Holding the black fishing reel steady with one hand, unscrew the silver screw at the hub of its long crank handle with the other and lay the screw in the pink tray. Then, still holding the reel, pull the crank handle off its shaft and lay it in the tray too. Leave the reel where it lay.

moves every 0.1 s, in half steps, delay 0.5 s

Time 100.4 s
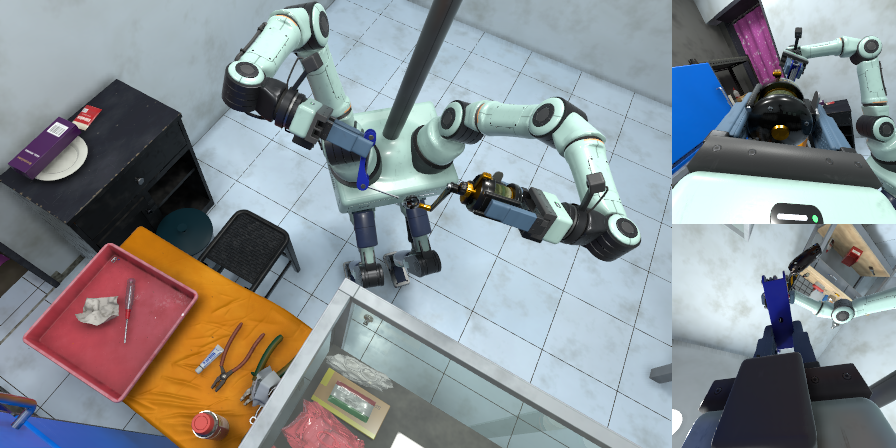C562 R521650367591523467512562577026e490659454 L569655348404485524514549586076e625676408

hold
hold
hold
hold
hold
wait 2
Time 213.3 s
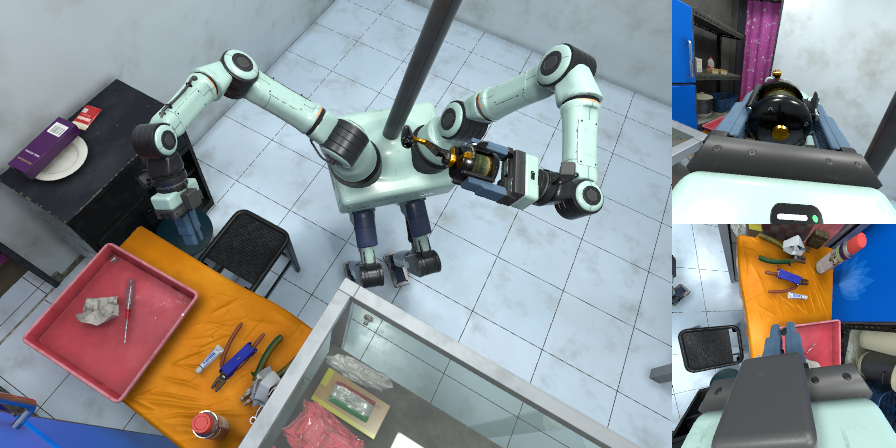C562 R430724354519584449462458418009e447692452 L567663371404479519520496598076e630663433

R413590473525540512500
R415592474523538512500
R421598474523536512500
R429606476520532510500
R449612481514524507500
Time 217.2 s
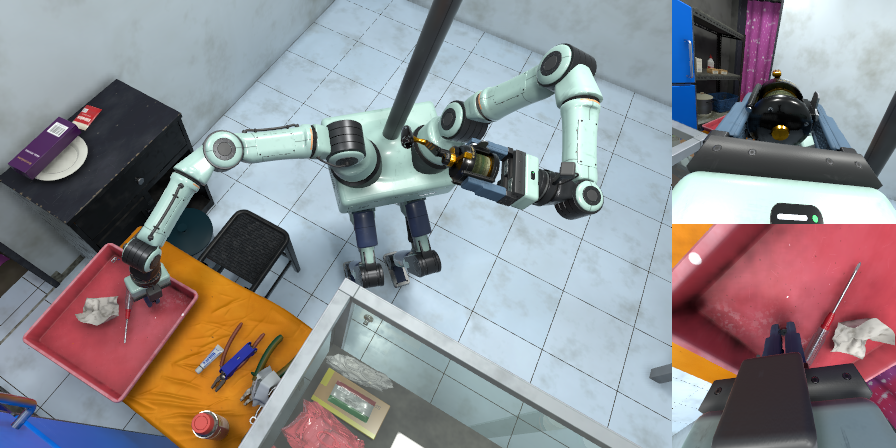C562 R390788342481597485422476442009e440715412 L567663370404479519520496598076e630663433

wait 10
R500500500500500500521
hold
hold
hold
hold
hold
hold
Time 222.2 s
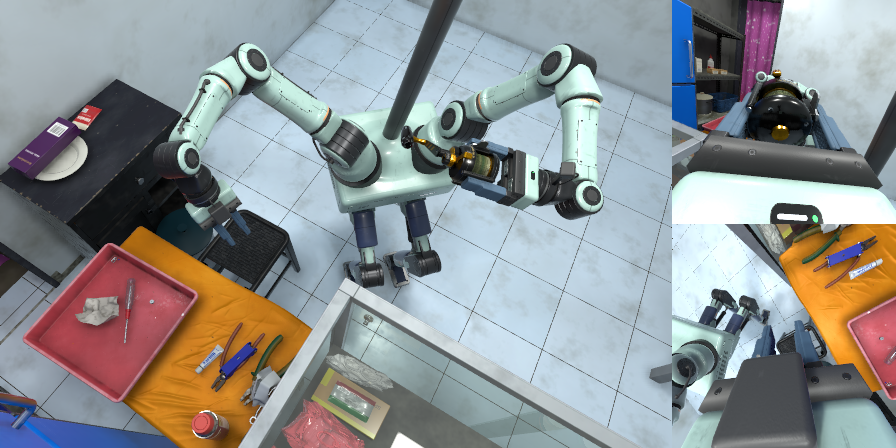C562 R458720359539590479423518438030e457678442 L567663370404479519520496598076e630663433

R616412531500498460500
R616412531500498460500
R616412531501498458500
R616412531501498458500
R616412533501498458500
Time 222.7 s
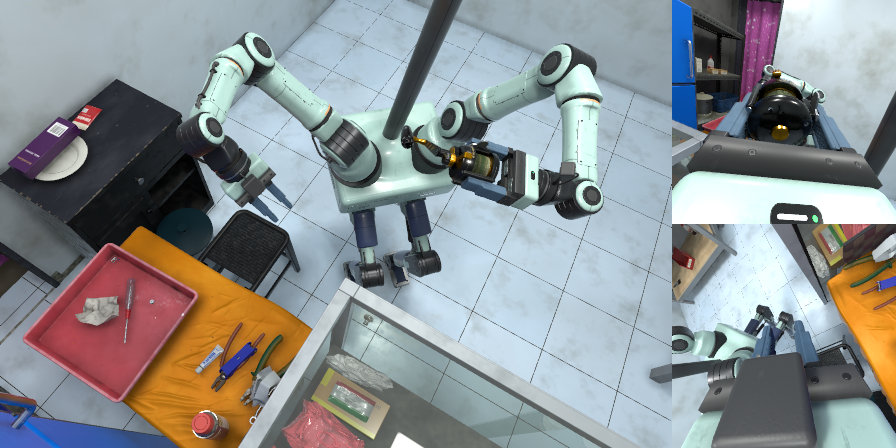C562 R483702366560577478431536437030e458678449 L567663371404479519520496598076e630663433

R614412532499498457500
R614412532499498457500
R612414531500498460500
R611416528501498462500
R606426525500498464500
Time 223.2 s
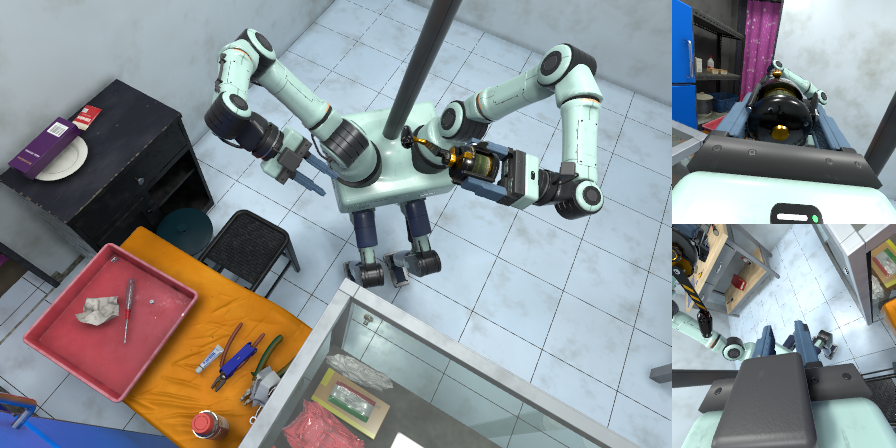C562 R507684372580557479445554436030e459679454 L567663370404479519520496598076e630663433

R599448516500498473500
R589474504500500482500
R576496495
R563506491500500496500
R538508494
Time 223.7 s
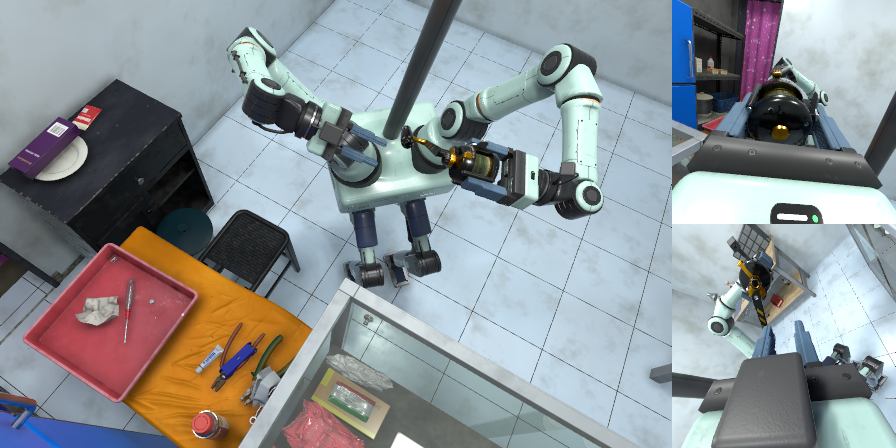C562 R531666379593532481463567436030e459679456 L567663370404479519520496598076e630663433

R520504496
hold
hold
hold
hold
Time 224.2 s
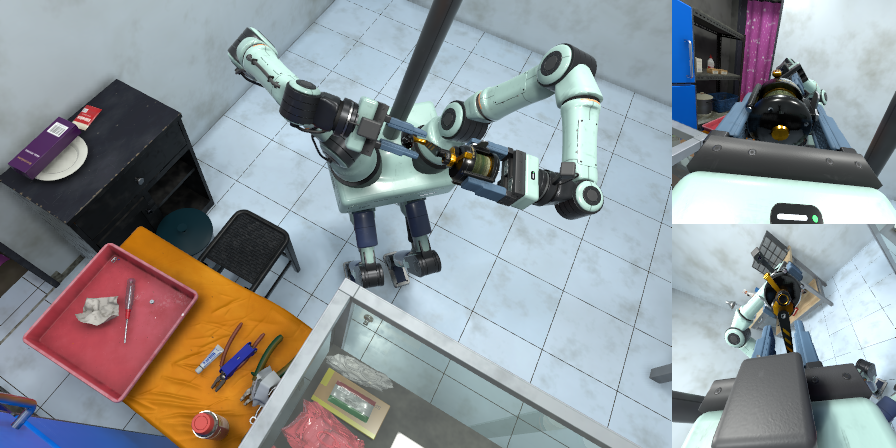C562 R548662379596522481471571436030e460677453 L567663370404479519520496598076e630663433

hold
hold
hold
hold
hold
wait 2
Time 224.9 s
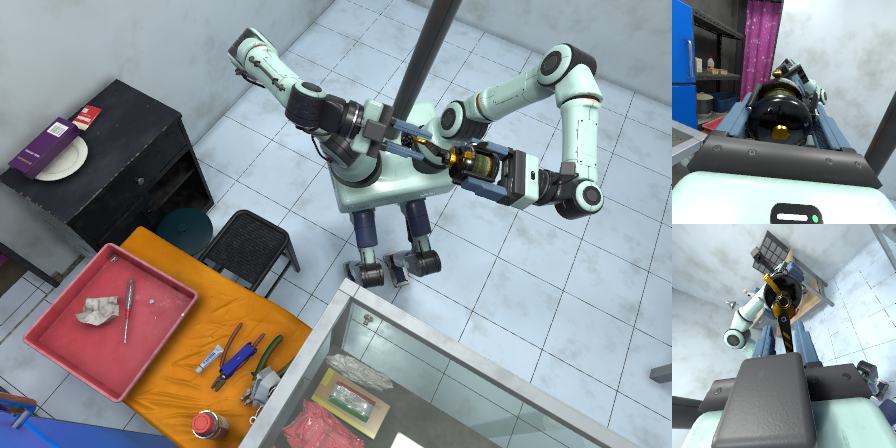C562 R549663379596522481471571435030e460676452 L567663370404479519520496598076e630663433

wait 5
R515504496501500498500
R529508494503500499500
R539510493504500497500
R537510494
R526508497503500499500
hold
R504500500
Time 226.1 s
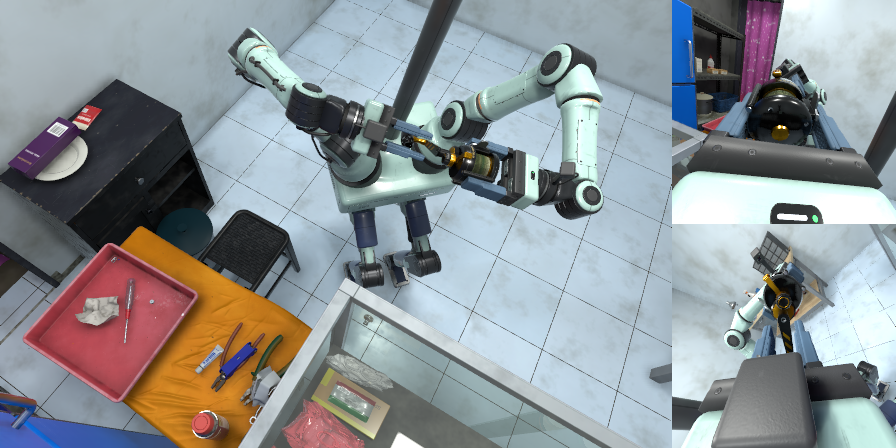C562 R550663378596522481471571436030e460676452 L567663371404479519520496598076e630663433

hold
hold
hold
hold
R500500500500500500470
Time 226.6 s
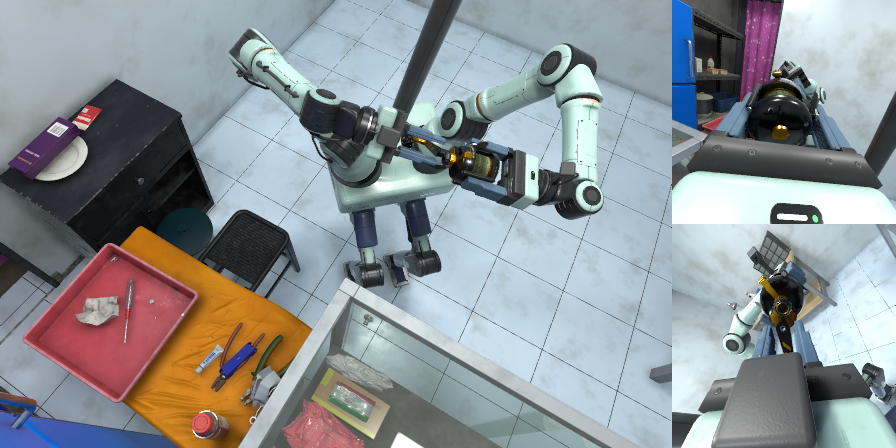C562 R556665377596521481472572437030e461675449 L567663370404479519520496598076e630663433

hold
hold
hold
hold
hold
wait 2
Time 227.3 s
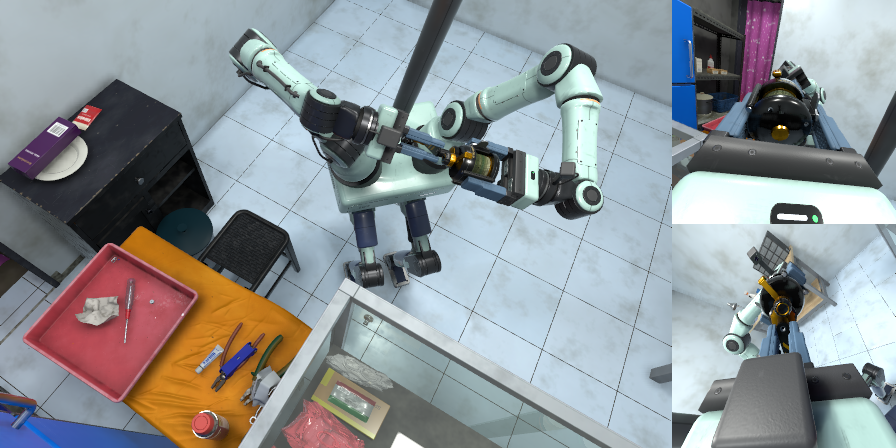C562 R556664377596521481472572437017e462674449 L567663370404479519520496598076e630663433

R495498502
R490498502
R483496503
R480496504
R478494505
R475494505
R471492504
R469492505
R467492504
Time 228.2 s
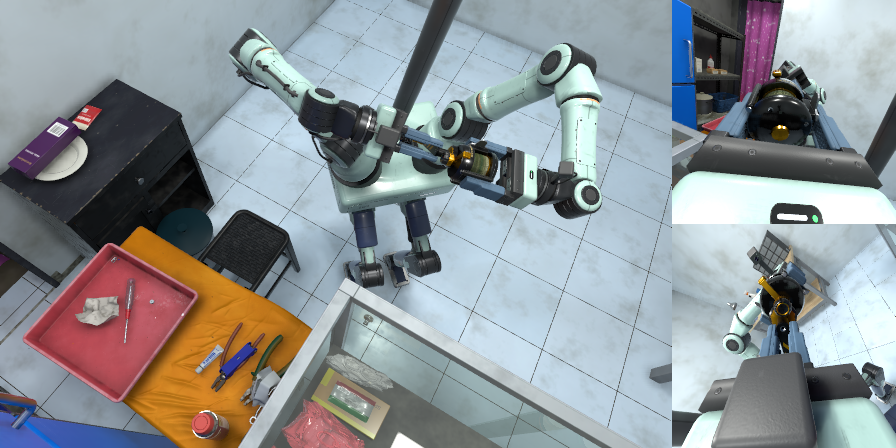C562 R555664378596522481472572437017e462675449 L566663371404479519520496598076e630663433

R468492506
R480496504
R480496504
R480494504
R479494505
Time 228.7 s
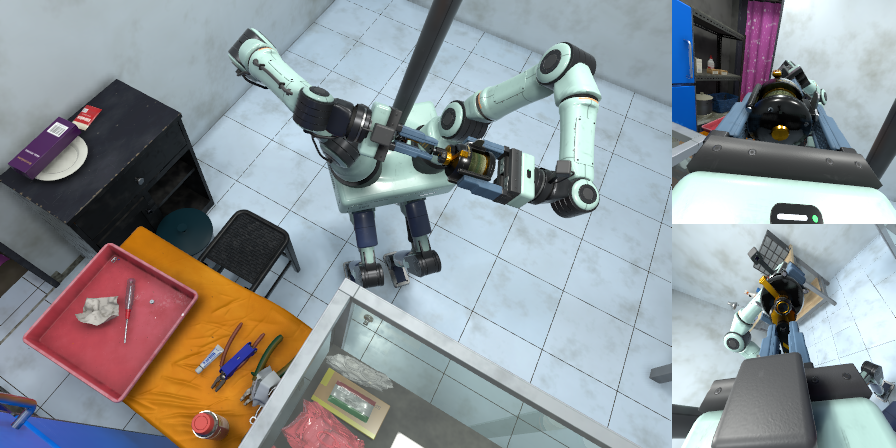C562 R552663378596521481472572437017e461675450 L566663371404478519520496598076e629663434

R485496504
hold
hold
hold
hold
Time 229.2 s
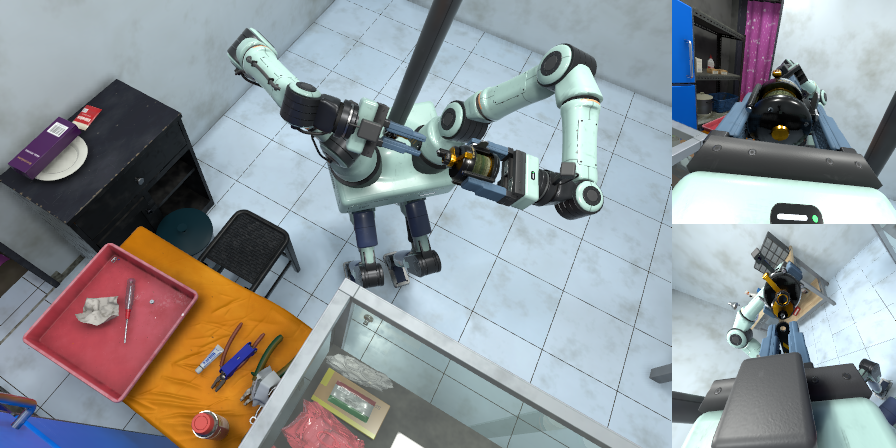C562 R547662379596521481472572437017e460677453 L567663370404478519520496598076e630663433

hold
hold
hold
hold
hold
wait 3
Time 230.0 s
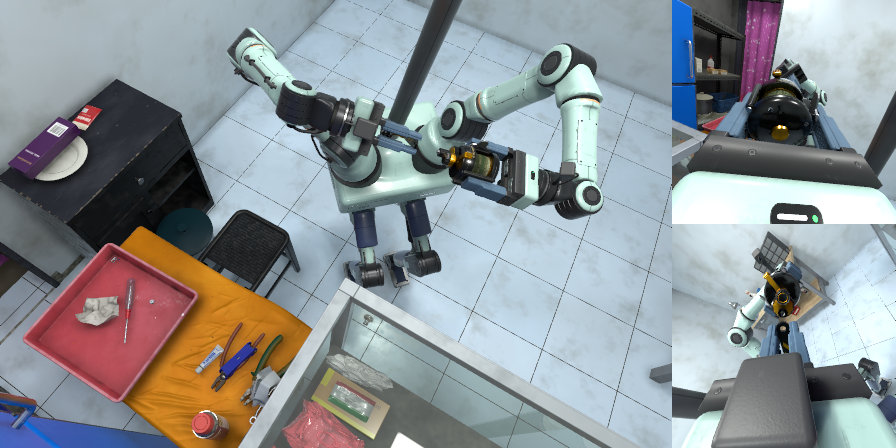C562 R545662379596521481472572437017e459678453 L567663370404478519520496598076e630663433

hold
hold
hold
hold
hold
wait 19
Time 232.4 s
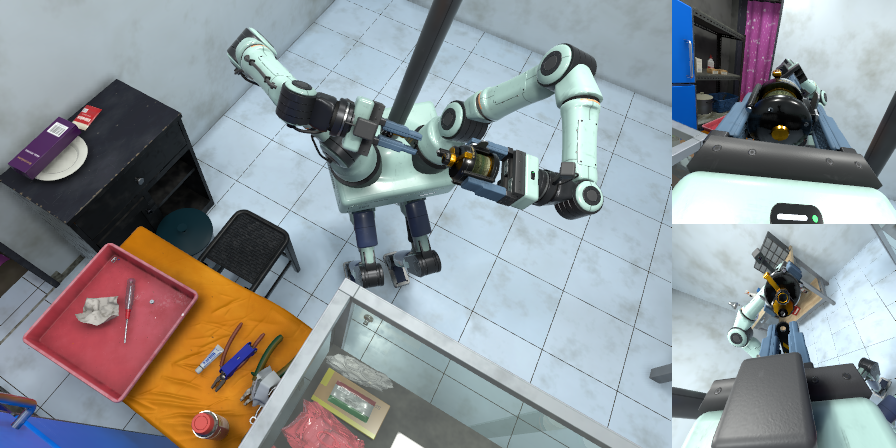C562 R545662379596521481472572437017e459678453 L567663370404478519520496598076e630663433

hold
hold
hold
hold
hold
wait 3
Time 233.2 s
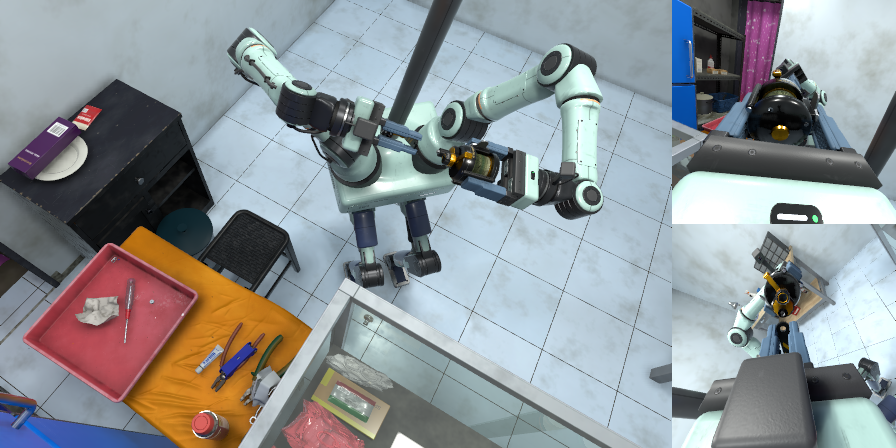C562 R545662379596521481472572437017e459678453 L567663370404478519520496598076e630663433

hold
hold
hold
hold
hold
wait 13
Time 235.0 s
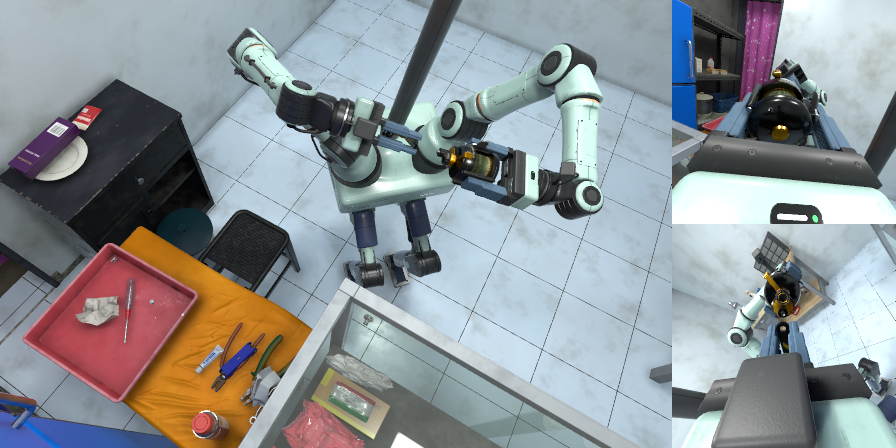C562 R545662379596521481472572437017e459678453 L567663370404478519520496598076e630663433

hold
hold
hold
hold
hold
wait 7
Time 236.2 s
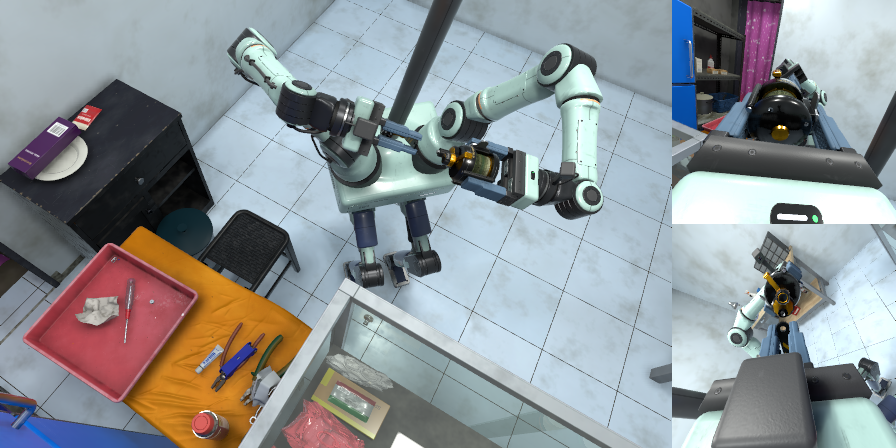C562 R545662379596521481472572437017e459678453 L567663370404478519520496598076e630663433

hold
hold
hold
hold
hold
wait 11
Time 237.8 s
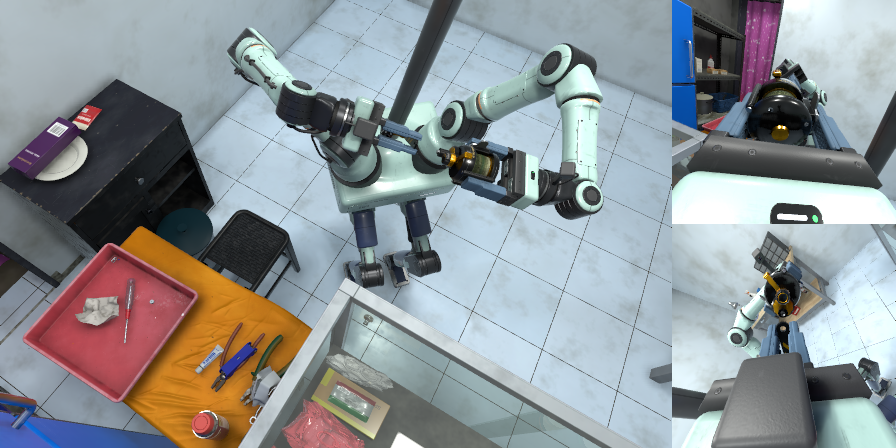C562 R545662379596521481472572437017e459678453 L567663370404478519520496598076e630663433

hold
hold
hold
hold
hold
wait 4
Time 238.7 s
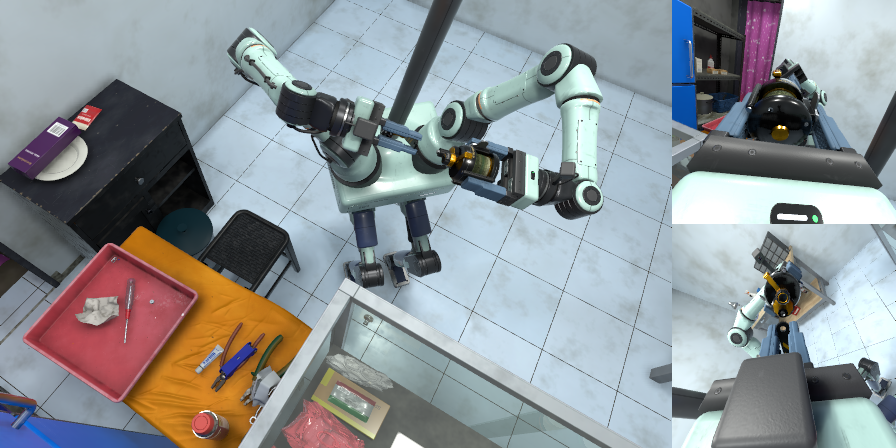C562 R545662379596521481472572437017e459678453 L567663370404478519520496598076e630663433

hold
hold
hold
hold
hold
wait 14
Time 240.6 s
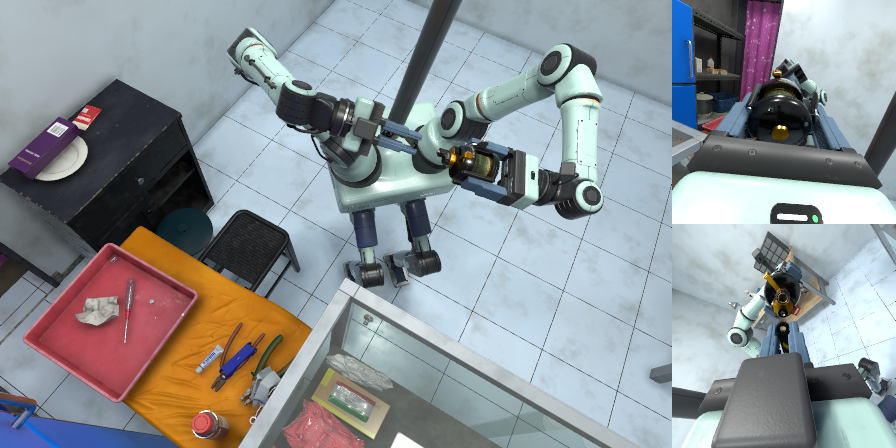C562 R545662379596521481472572437017e459678453 L567663370404478519520496598076e630663433

hold
hold
hold
hold
hold
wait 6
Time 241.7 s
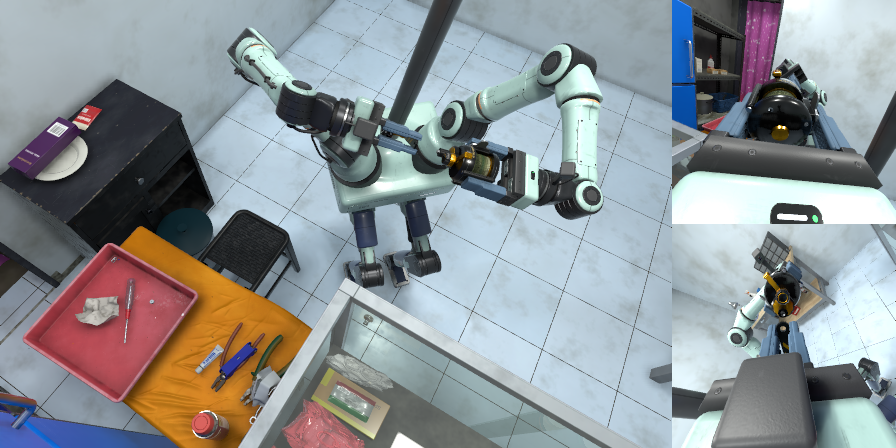C562 R545662379596521481472572437017e459678453 L567663370404478519520496598076e630663433

hold
hold
hold
hold
hold
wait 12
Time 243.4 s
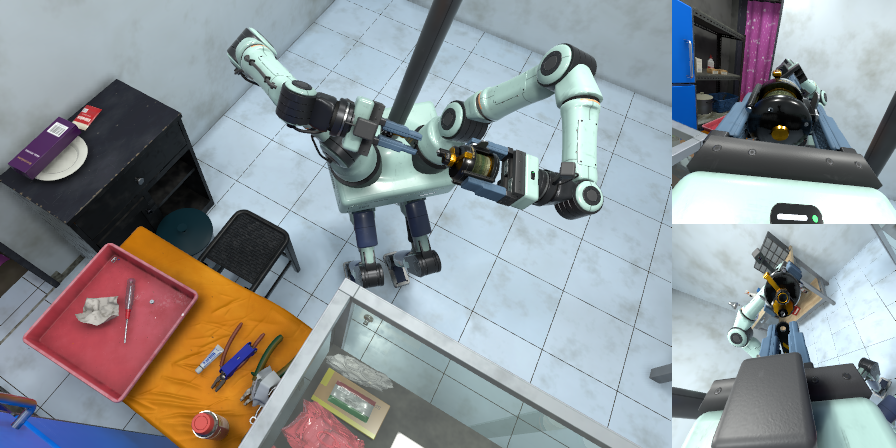C562 R545662379596521481472572437017e459678453 L567663370404478519520496598076e630663433

hold
hold
hold
hold
hold
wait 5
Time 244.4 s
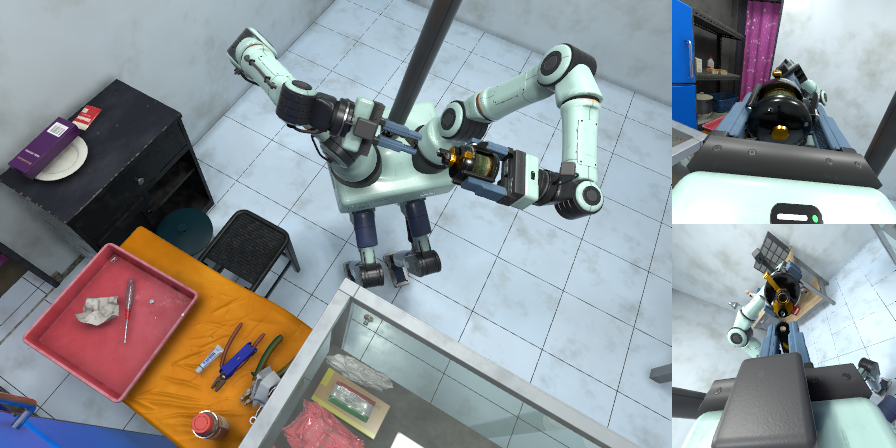C562 R545662379596521481472572437017e459678453 L567663370404478519520496598076e630663433

hold
R497500501
R478496505
R454492508502502501500
R427496504506506501500
R409506495513508502500
R395526482523514503500
R386540468531520504500
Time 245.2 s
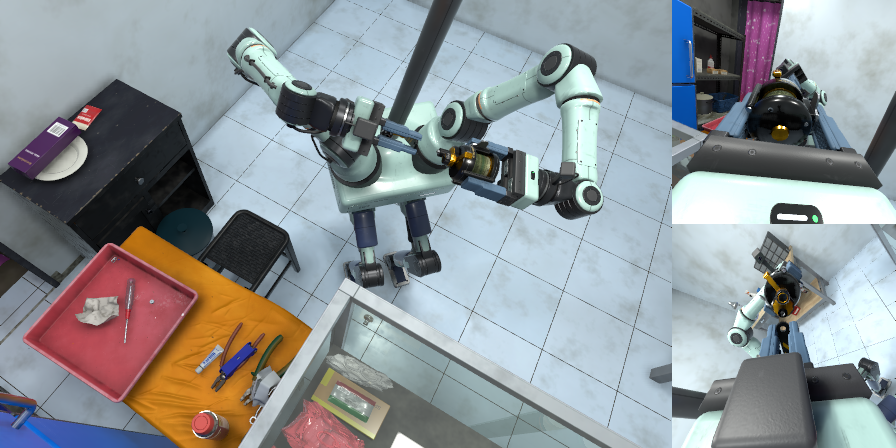C562 R545662380596521481472572437017e459678453 L567663370404478519520496598076e630663433

R381550461538524505500
R380554459539526506500
R378556458540526504500
R378558458540526504500
R378558458540526504500
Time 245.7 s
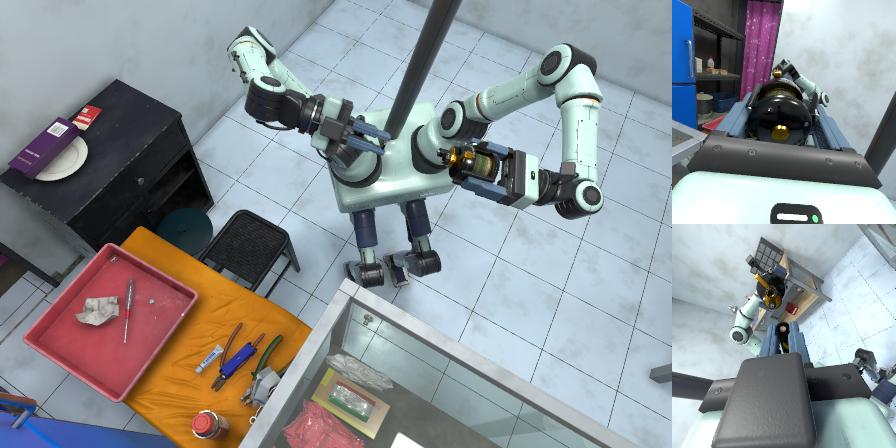C562 R528663378594524478468577445017e458680458 L567663370404478519520496598076e630663433

R378558458541526507500
R378558458541526507500
R378558458539526506500
R378562458538526510500e493492437
R381566457535524511500e492496431
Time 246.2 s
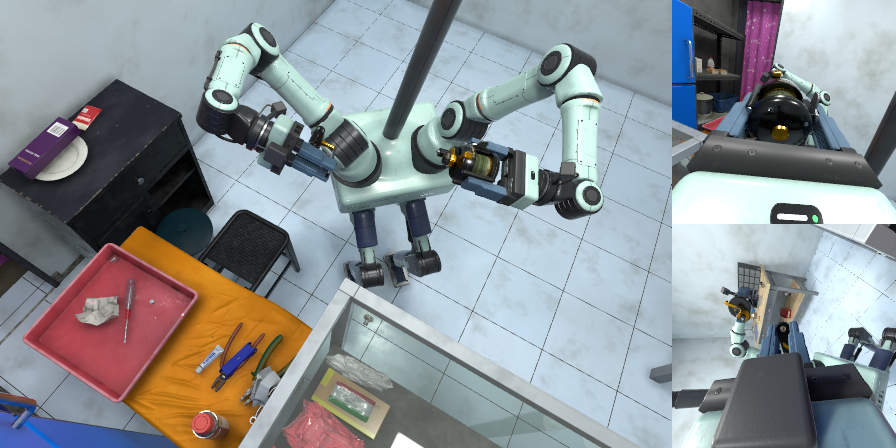C562 R503675370589534469458587475017e460679459 L567663370404478519520496598076e630663433

R384570456533524514500e490500426
R384574456531524520500
R386580455527524522500
R389584454522522527500
R393590454519520529500
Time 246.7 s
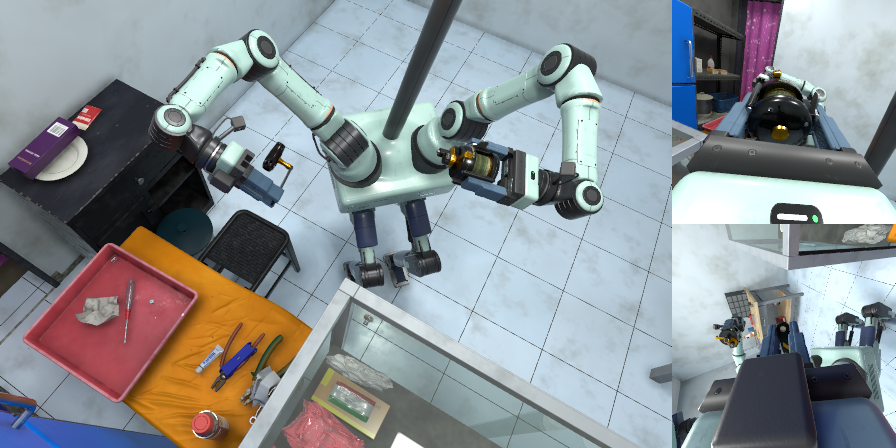C562 R477687361581548465452587509017e461675449 L567663370404478519520496598076e630663433

R396592453517520533500
R398596454514518538500
R399600452514518540500
R401602453510516543500
R401604451510516543500
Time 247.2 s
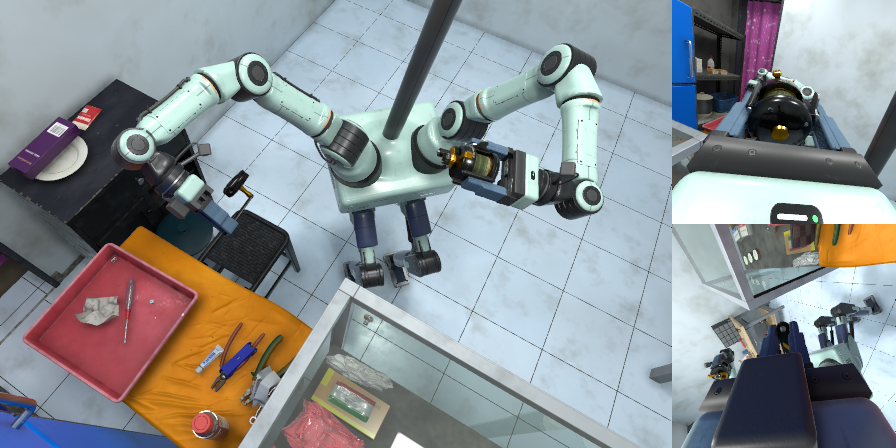C562 R453703352567565465445576534017e458677434 L567663370404478519520496598076e630663433

R401602451509514545500
R401602451509514545500
R401602453509514545500
R401600453507514544500
R401598453507514544500
